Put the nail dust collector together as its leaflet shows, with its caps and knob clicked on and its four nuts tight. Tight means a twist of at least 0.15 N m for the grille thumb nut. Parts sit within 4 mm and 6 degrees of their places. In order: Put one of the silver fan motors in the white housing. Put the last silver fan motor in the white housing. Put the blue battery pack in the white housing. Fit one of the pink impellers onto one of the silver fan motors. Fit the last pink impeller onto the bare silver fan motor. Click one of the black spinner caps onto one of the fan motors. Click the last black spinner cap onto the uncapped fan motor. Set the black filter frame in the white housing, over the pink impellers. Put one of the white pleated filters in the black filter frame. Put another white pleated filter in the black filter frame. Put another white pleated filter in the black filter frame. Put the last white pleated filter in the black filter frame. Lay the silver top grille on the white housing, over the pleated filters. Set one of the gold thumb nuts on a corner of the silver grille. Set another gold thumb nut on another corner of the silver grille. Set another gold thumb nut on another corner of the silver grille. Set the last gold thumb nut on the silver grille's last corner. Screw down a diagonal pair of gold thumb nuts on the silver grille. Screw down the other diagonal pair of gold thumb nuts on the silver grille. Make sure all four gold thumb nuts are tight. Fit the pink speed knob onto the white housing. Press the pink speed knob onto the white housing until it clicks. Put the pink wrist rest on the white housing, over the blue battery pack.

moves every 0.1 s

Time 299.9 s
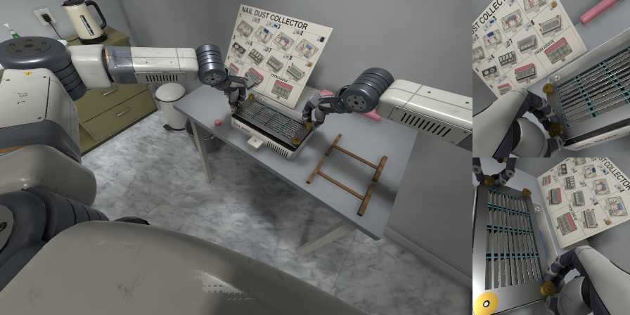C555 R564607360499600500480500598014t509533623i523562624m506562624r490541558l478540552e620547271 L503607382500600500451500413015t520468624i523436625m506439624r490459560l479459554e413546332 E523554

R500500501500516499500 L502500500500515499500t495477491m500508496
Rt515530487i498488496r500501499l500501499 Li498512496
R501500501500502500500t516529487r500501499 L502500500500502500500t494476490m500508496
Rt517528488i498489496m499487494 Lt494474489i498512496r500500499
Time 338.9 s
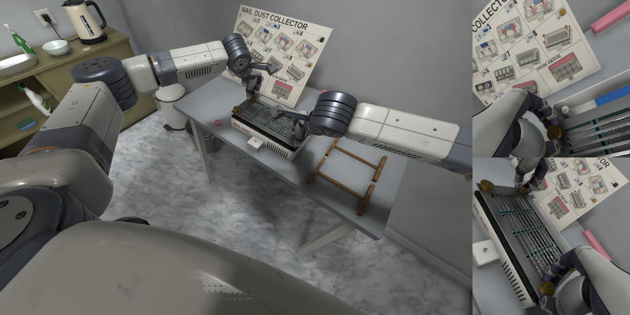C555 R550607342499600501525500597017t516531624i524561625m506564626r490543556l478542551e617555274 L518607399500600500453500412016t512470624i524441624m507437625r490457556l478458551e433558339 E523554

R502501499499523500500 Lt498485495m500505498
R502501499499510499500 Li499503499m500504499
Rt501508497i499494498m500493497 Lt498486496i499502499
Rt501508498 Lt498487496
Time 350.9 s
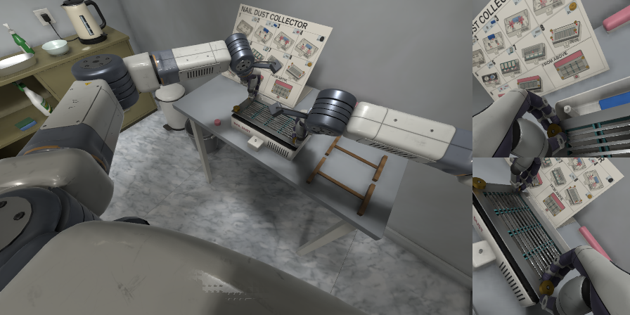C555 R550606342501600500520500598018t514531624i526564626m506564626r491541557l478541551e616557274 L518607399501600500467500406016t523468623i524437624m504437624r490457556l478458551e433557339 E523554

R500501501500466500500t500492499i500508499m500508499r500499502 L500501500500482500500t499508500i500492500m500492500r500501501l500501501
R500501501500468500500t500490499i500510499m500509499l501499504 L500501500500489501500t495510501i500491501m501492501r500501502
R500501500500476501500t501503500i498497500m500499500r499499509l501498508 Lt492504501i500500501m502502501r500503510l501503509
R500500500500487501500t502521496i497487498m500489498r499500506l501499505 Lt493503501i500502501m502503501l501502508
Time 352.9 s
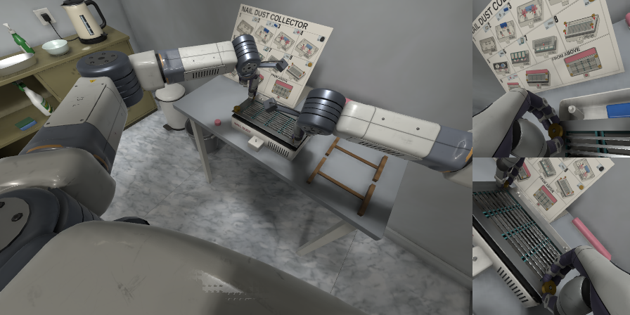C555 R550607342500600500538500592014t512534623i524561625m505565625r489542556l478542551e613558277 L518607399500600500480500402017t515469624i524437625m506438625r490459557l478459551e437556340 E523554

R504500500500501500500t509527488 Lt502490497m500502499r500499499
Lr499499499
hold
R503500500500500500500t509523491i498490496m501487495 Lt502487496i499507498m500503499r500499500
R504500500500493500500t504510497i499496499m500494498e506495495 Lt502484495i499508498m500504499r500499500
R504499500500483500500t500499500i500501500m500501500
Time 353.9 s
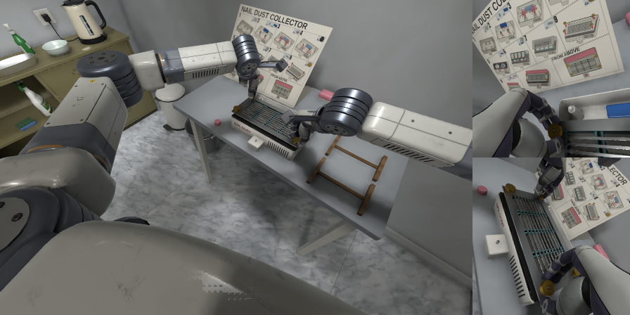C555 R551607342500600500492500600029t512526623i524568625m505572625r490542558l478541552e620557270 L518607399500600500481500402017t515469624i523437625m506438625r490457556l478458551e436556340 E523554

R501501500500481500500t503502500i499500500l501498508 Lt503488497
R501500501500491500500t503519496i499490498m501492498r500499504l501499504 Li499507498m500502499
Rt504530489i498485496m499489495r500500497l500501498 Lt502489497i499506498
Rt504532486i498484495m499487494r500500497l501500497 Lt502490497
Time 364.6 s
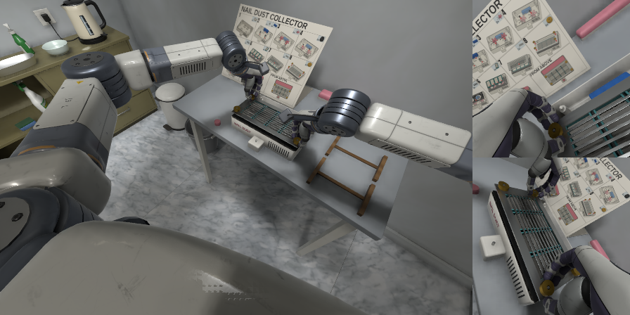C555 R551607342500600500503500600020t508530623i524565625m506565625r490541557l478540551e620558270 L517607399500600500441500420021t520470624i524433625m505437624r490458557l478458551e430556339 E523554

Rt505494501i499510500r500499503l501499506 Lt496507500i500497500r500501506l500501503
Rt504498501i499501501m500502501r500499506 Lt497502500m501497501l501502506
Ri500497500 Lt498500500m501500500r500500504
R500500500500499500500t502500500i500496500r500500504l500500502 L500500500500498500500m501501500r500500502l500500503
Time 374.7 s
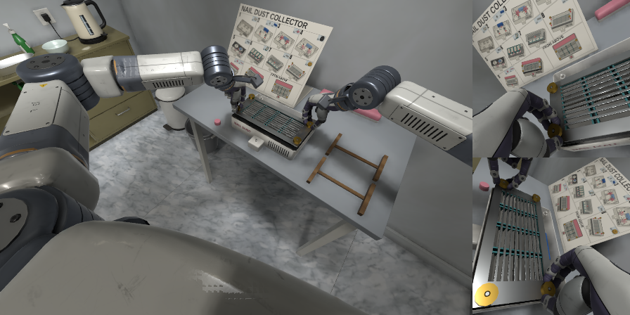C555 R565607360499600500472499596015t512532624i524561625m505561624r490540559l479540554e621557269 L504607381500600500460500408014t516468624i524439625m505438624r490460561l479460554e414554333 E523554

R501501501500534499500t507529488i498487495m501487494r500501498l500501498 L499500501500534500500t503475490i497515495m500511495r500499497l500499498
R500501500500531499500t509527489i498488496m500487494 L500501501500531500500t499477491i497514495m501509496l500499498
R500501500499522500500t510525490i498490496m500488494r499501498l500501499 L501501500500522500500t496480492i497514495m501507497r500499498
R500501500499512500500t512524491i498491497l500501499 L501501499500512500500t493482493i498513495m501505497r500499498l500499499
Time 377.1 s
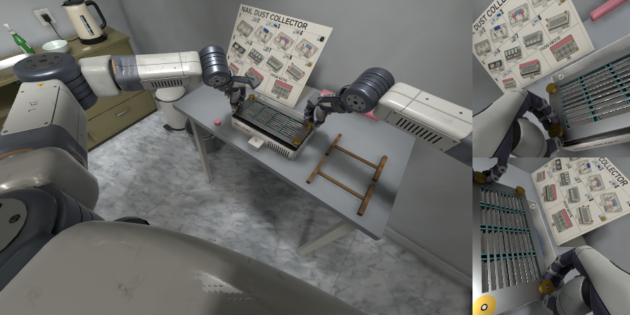C555 R566607360500600501485499599016t514533623i523564625m506563624r490541558l479540553e620557270 L503607381500600500455500411015t517468624i524437625m506439623r490459561l479460555e413553332 E523554

Rt503511497r500501498l500501498 L500500501500533500500t501472488i498516494m500507497r500500497l500500498
Rt503512496i499493498 L500500501500527500500t499471487i497517493m500509496l500500498
Rt503512496i499494498r499501499l500501499 L501500500500517500500t497470487i497518493r500499497l500499498
Rt503511497i499495499 Lt495471487
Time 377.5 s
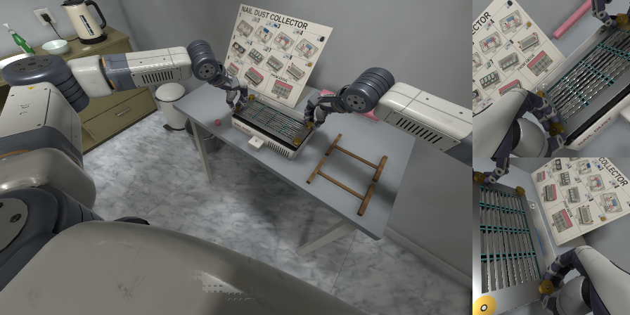C555 R566607360501600501485499599016t514532624i524564625m506562624r490542556l478541551e620556270 L503607382500600500427500431013t522467623i524437625m506440623r491460558l479460553e410554330 E523554

Ri499495499 Lt494472488m500507497l500499499
Rt504513496i499494498r500501500 Lt493473488r499499499l500499499
Rt504514496i499493498m500497499
R499501501499497500500t502507498i500496499m500498499 L501500500500498500500t495486495i498509497m501503498
R499501501499491500500t499500500i500500501m500501500r500499500 L501500500500493500500t501500500i500499500m501500500r501501500l500501501e501495501
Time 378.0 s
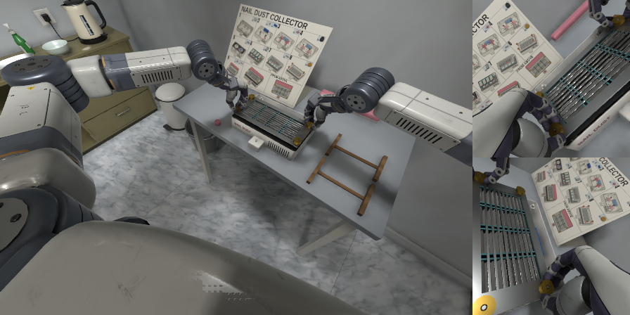C555 R566607360501600501485499599016t514532624i523564625m505562624r490543556l478542551e620556270 L503607382500600500426500433013t521467623i524437625m505440623r490458556l478459551e410554330 E523554

R499501501500487500500t500498500i500502500m500503500 L501499499500488500500t500502500i500498500m500498500
R499500500500485500500t500496500i500505500m500505500 L502499499500486500500t500504500i500496500m500496500
R500500500500488500500t500493500i500508500m500506501r500499502l500499501 L502499499500488500500t498508500i500492500m500491501r500501502l500500502
Rt501492500i500508500m500505501l501498505 L501499500500493500500t495509500m501489501r499500504l500500503
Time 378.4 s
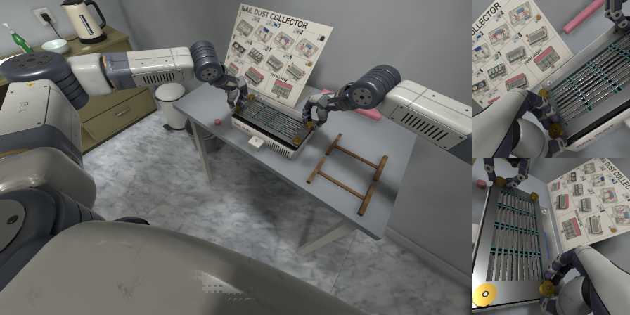C555 R565606360501600500467500594026t514527624i523568625m506567624r490542556l478542551e621557269 L503606381500600500438500422024t522472624i524432625m505435624r491459557l478460552e411552331 E523554

Rt501495500i500507500m501504501r500499506l500499503 Lt495506500i499496500m501492501r499501503l500501503
Ri500505500r500499504l501499505 Lt496502501i499500500m501497501r500500506l501502503
Ri500501500l501499504 Lt497500500l501501503
R500498500i500498500r500500502 L500498500t498502500i500498500m500499500r500500504l501501503
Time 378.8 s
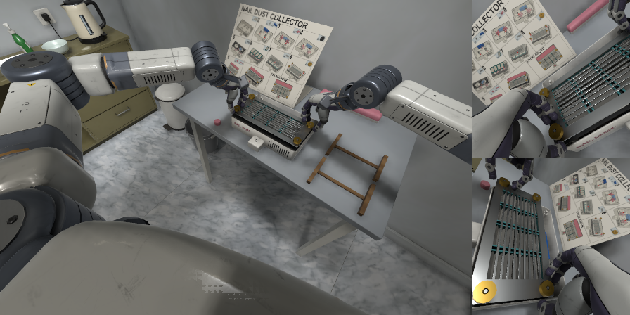C555 R566606360501600500466500594036t515522624i523575625m506571625r490540562l478540556e621557269 L503606381500600500439500420035t517478624i524428625m506428625r490460562l478461556e411552331 E523554

R501490499m500501500r500500502l500499502 L498491500501503501500t499502500i500498500
R503480496500501500500i500497500r500500502 L494483500502508501500r500500502l500500502
R510471486502504501500r500500502l500500501e514484484 L487482500504517502500r500500501
R518468474504508501500r500500502 L482485501506525503500
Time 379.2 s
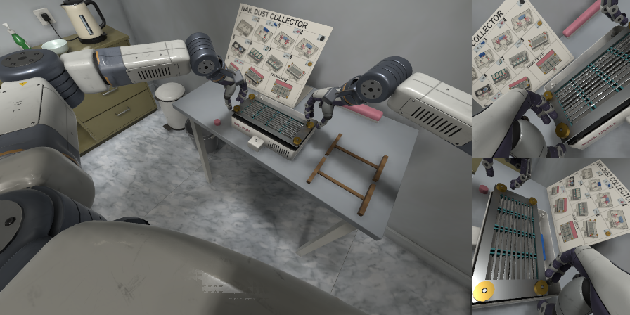C555 R566602359500600500467500594035t515522624i523572625m506572625r490540564l478539559e623554267 L502602381499600502434501425038t515480624i524427625m506427625r490460566l479462559e408550329 E523554

R527474463506512501500r500500502 L478491501507531504500
R532483456506515501500 L477496501508533504500
R535492453506516501500 L476502502508533504500
R534496453507515501500 L476507502508533504500
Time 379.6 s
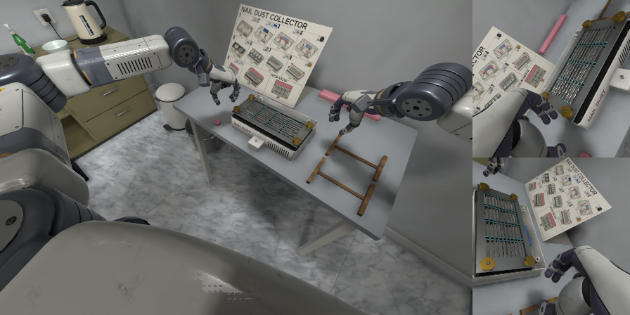C555 R579592343500599510486490599035t515522624i523571625m506572625r490540566l478539559e634552249 L492599382497599514407503463038t515480624i524427625m506427625r490460566l479461559e401551324 E523554

R533500454507515501500 L477516502507531503500
R530500458506514501500e515502446 L481524501506526503500
R523500468504511501500e509498459 L486532501505519502500
R516500479502507500500 L491535501503512502500
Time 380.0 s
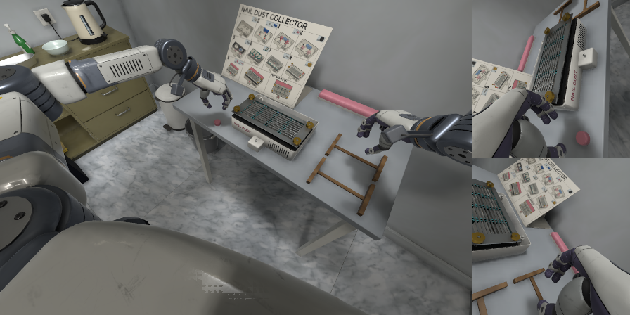C555 R590592328501598518503482598035t515522624i523571625m506572625r490540566l478539559e641553228 L485606383500597523400501496038t515480624i524427625m506427625r490460566l479461559e398555322 E523554

R508501490501503500500 L495533501501506501500
R503501497 L498525501e502505501
L500514500e501500501
L500505500
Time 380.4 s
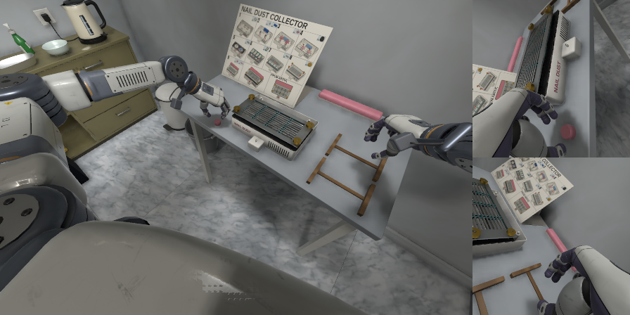C555 R593592324502598520507480598035t515522624i523571625m506572625r490540566l478539559e641552224 L483617383501597524400500504038t515480624i524427625m506427625r490460566l479461559e399557322 E523554

hold
hold
hold
L501509501501501500500
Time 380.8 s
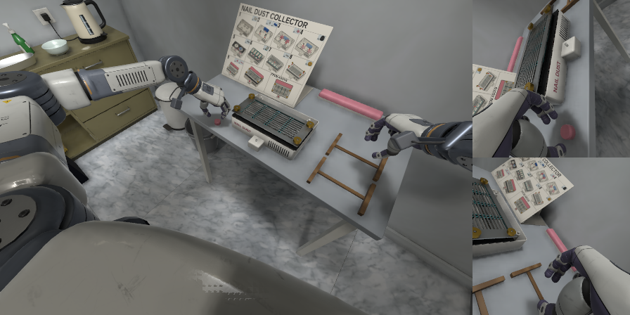C555 R593591324502598520507480598035t515522624i523571625m506572625r490540566l478539559e641552224 L483617383501597524400500504038t515480624i524427625m506427625r490460566l479461559e399557322 E523554

L501517501
L501521501
L501518501
L501511500
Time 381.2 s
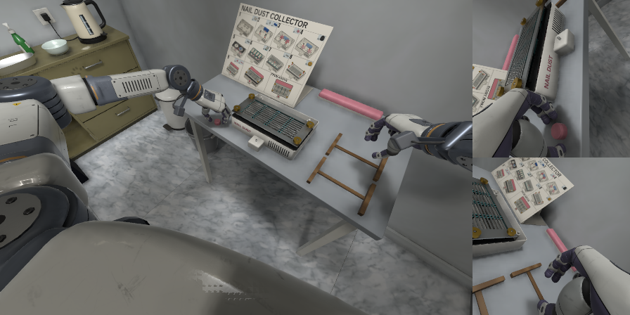C555 R593591324502598520507480598035t515522624i523571625m506572625r490540566l478539559e641552224 L484624384501597525400500505038t515480624i524427625m506427625r490460566l479461559e400559323 E523554

hold
hold
L499501500t500494500i500505500m500505500
Lt500488500i500511500m500511500
Lt500488500i500512500m500511500
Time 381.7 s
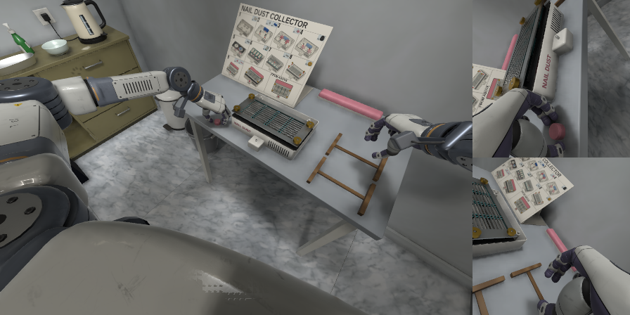C555 R593591324502598520507480598035t515522624i523571625m506572625r490540566l478539559e641552224 L484625384501597525400500505033t515477624i524429625m506429625r490460566l479461559e400560323 E523554

Lt500499500i500501500m500501500
Lt500495498i500502499m500501499r500500499l500499499
Lt501489496i499504498m500503498r500500497l501500497
Lt501487496i499506498m500506498l501500497
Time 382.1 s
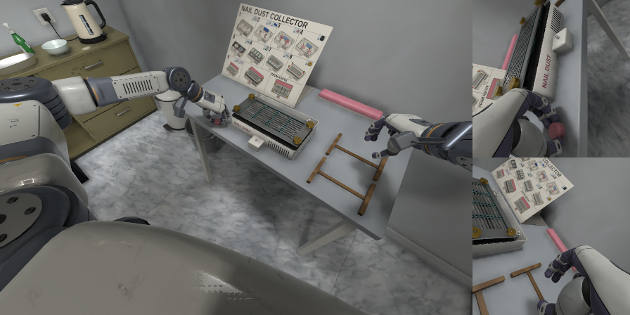C555 R593591324502598520507480598035t515522624i523571625m506572625r490540566l478539559e641552224 L484625384501597525400500505020t515469624i524434625m506435625r490460565l479461558e400560323 E523554

Li499507498r500500497l501499497
Lm500506498r500500497l501500497
Lm500505498l500500498
Lr500500497l500500498
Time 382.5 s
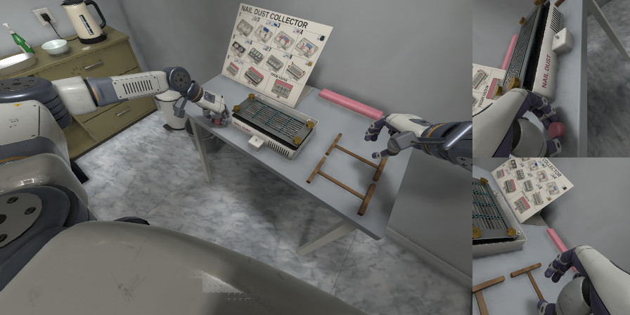C555 R593591324502598520507480598035t515522624i523571625m506572625r490540566l478539559e641552224 L484625384501597525400500505018t515469623i524435625m506436624r491460561l479461555e400560323 E523554

Ll500500498
L500496500r500499497l500499498
R500500500 L500487500
L501473501
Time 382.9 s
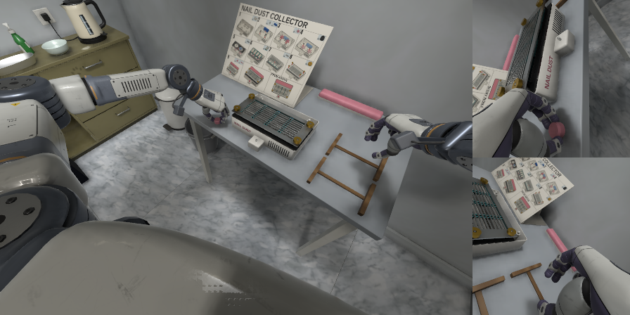C555 R593591324502598520507480598035t515522624i523571625m506572625r490540566l478539559e641552224 L484622384501597525400500505018t515469623i524435625m506436624r491459558l479460552e400559323 E523554

L501460500r499499499l500499499
L506453495500504500500
L513452489500509500500e501485502
L523460481501517500500r500499499l500499499e508488507
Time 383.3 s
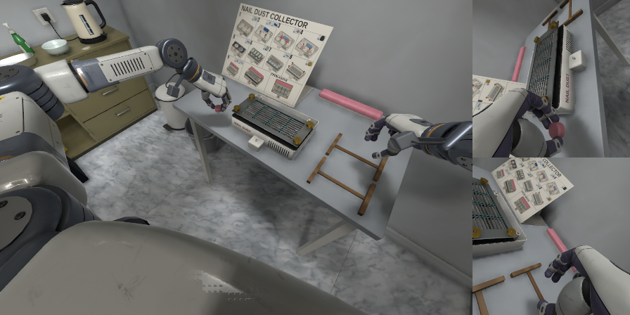C555 R593591324502598520507480598035t515522624i523571625m506572625r490540566l478539559e641552224 L486607382502597525400500510018t515469623i524435625m506436624r490459557l478459551e399554323 E523554

L532474473501524500500e514494511
L539488468501529500500e522500516
L542496466501531500500e525503517
L542500465501531499500e529505518
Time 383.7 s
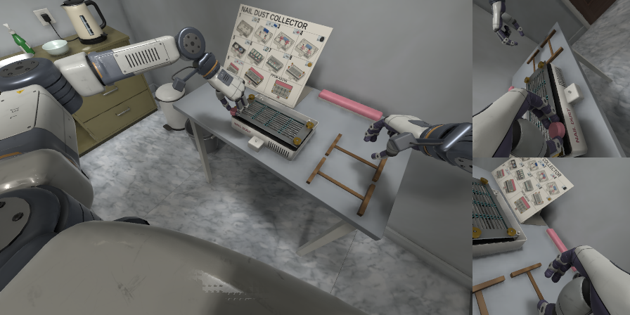C555 R593592324502598520507480598035t515522624i523571625m506572625r490540566l478539559e641552224 L503600368513596525413499549018t515469623i524435625m506436624r490458556l478458551e407554328 E523554

L541503465501531499500e532507518
L538508468501529500500e533506517
L533515474500524500500
L524522482500517500500
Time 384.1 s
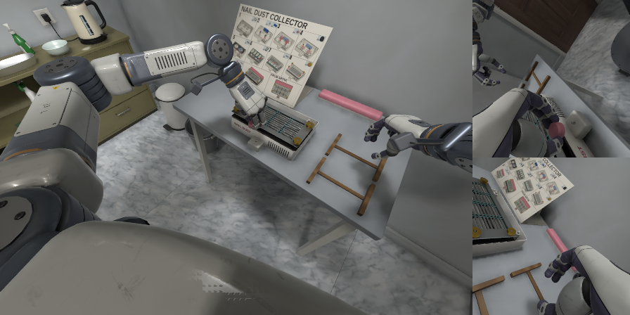C555 R593592324502598520507480598035t515522624i523571625m506572625r490540566l478539559e641552224 L517604357521596519436499577018t515469623i524435625m506436624r490458556l478458551e419556335 E523554

L515528488500511499500
L507528493500506500500
L503524497
L501515499500501500500
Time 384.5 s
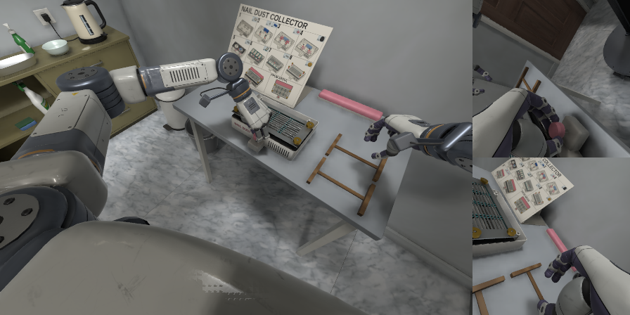C555 R593592324502598520507480598035t515522624i523571625m506572625r490540566l478539559e641552224 L520613354523596517443499582018t515469623i524435625m506436624r490458556l478458551e424562336 E523554

L500508500
hold
hold
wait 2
L499501500
